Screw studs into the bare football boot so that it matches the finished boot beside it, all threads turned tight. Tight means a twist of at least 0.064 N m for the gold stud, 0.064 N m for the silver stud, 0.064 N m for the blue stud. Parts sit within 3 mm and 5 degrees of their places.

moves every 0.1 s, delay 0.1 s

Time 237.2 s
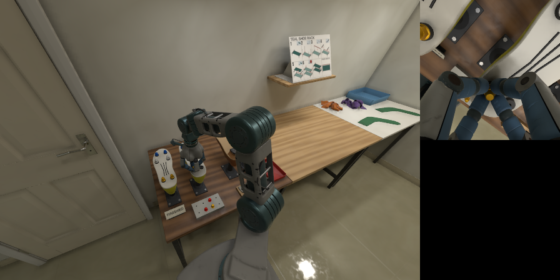C540 R480651375500600500595500531011t500485657i514500656m500515656r485500657e525557327

R500500500500557500500i485497491m502484491r517497490e500501500
R500500500500554500500t500506497i488498494m501488494r513498493
R501500500500536500500t500502499i496499498m501496498r504499498
R500500500500516500500t500499500i501500500m500501500r499500500
Rt500497500i503500500m500503500r497500500
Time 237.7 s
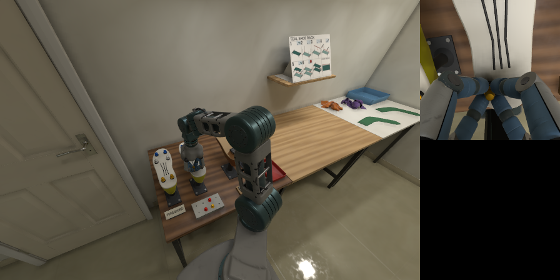C540 R480650375500600500587500451013t500484657i514500657m500516657r484500657e525557327

hold
R500500500
Ri501500500
Rt500499500i503500500r499500500
R500500500500488500500t500498501i503500501m500501501r498500501
R500500500500466500500
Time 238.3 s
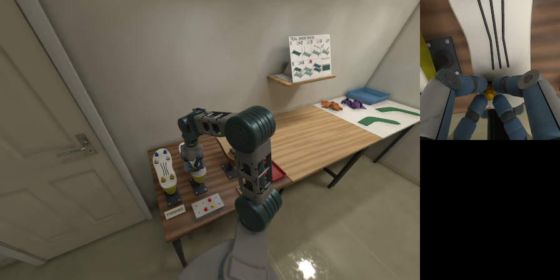C540 R480650375500600500587500451018t500481657i518500657m500519657r482500657e525557326

R500500500500449500500m500501501
R500500500500443500500i501500500m500501500r499500500
R500500500500442500500
R500500500500442500500
R500500500500442500500
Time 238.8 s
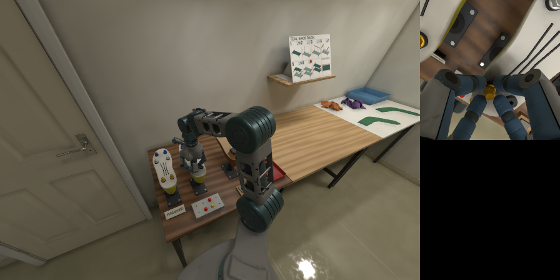C540 R480651375500600500592500540021t500480658i520500657m500520657r480500657e525557327

R500500500500443500500
R500500500500443500500
R500499500500442500500
R500500500500442500500
R500500500500442500500e504504502
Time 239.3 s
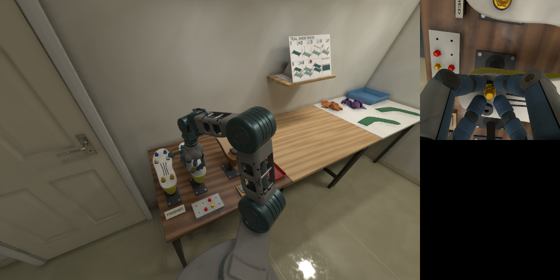C540 R480650375500600500513500599021t500480658i520500657m500520657r480500657e526558327

R500500500500443500500
R501500500500443500500
R500500500500442500500
R499500500500442500500
R500500500500443500500
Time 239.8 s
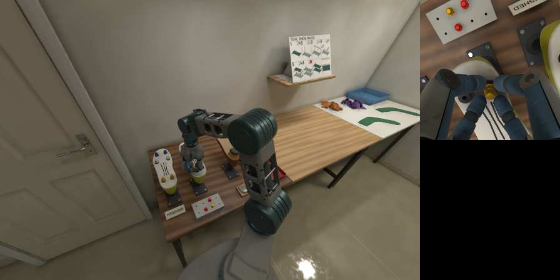C540 R480651375500600500421500561021t500480658i520500657m500520657r480500657e527559327

R500500500500443500500
R500500500500442500500
R500500500500442500500
R500500500501442500500
R499500500501442500500
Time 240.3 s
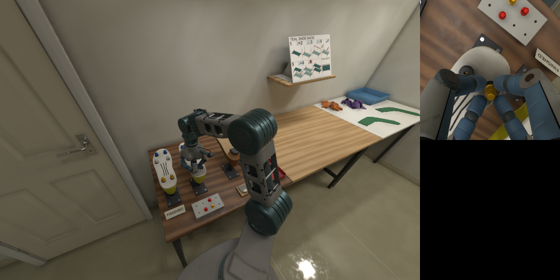C540 R480651375500600500407500464021t500480658i520500657m500520657r480500657e527559328

R500500500500443500500
R500500500500443500500
R501500500500442500500e503504500
R500499500500442500500
R500499500500443500500
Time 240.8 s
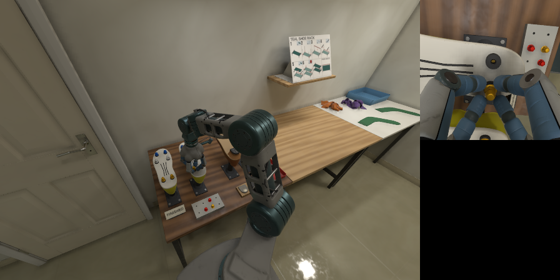C540 R480651375500600500484500401021t500480658i520500657m500520657r480500657e527560328

R499500500501443500500
R500501500501454500500t500505500i496500500m500496500r505500500
R501500500500475500500
R500500500500491500500t500505500i495500500m500495500r505500500
R500500500500497500500t500505500i495500500m500495500r500500499
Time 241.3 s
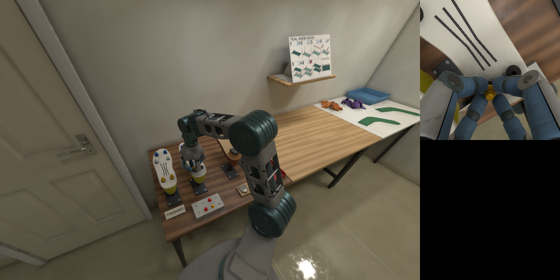C540 R480651376500600500554500416014t500484658i517500657m500517657r483500658e527560328

R501500500500510500500t500502500i499500500m500499500r502500500
R500500500500533500500t500505497i493500496m500493496r509500496
R500500500500551500500t500509494i487500492m500487492r516500492
R500500500500558500500t500511493i483500490m500483490r519500490
R500500500500558500500t500511494r518500490
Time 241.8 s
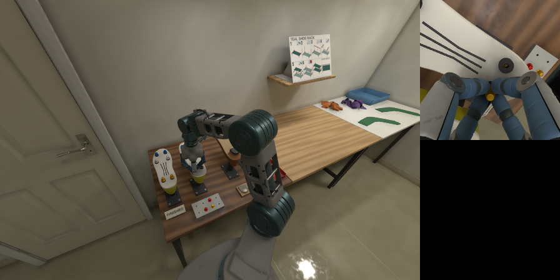C540 R480651375500600500508500400010t500486657i515500657m500515657r484500657e527560327

R500499500500558500500m500483491e501501500
R500499500500558500500
R500499500500558500500
R499499500500558500500
R499499500500558500500
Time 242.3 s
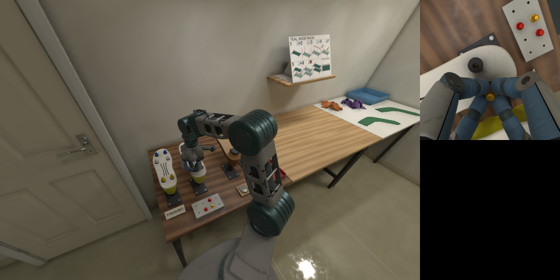C540 R480651375500600500418500443009t500487657i515500657m500515657r485500657e527560327

R499499500500558500500
R499499501500558500500
R500499501500557501500
R500499501500557501500
R500499501500558500500e501502500
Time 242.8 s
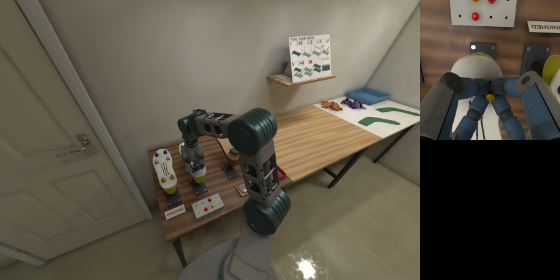C540 R480651375500600500409500541009t500487657i515500657m500515657r485500657e527559327

R500499501500558500500
R500499501500558500500
R500499502500558500500
R500499502500558500500
R500499501500558501500
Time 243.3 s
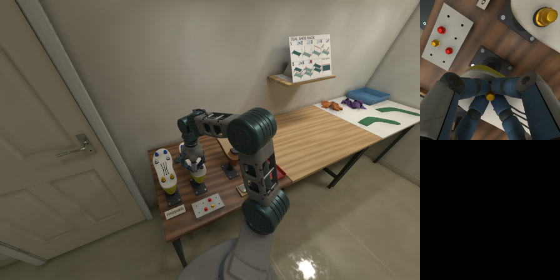C540 R480651375500600500489500599009t500486657i515500657m500515657r485500657e526559327

R500499501500559501500
R501499501500558500500
R501499501500558500500
R501499501500558500500
R501499501500558500500e501500500
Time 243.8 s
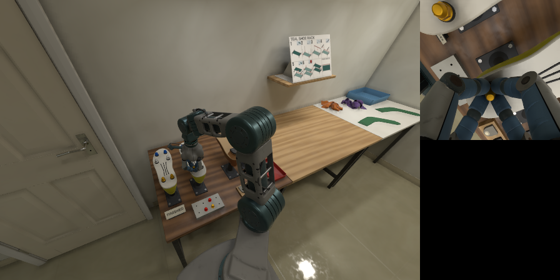C540 R480651375500600500580500560009t500486657i515500657m500515657r485500657e525558327

R501499501500558500500
R501499501500558500500
R501499501500558500500
R501499500500546500500t500505498i491500496m500491496r509500496
R501499500500525500500t500499500i501500500m500499500r501500500
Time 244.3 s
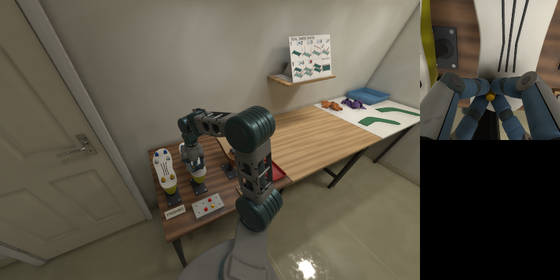C540 R480651375500600500593500463010t500486657i515500657m500515657r485500657e525557327

R501499500500509500500t500498500i502500500m500502500r498500500
Rt500496500i504500500m500504500r496500500
Rm500503499r497500499
Ri501500500
Rt500498500i501500500
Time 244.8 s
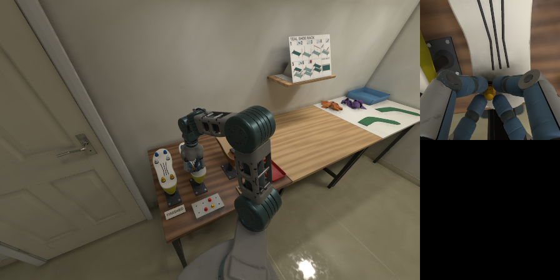C540 R480651376500600500586500450018t500482657i519500657m500519657r480500657e525557326

R500500500500496500500m500501500
R500500500500477500500i501500500
R500500500500456500500t500499500
R500500500500445500500
R500500500500443500500
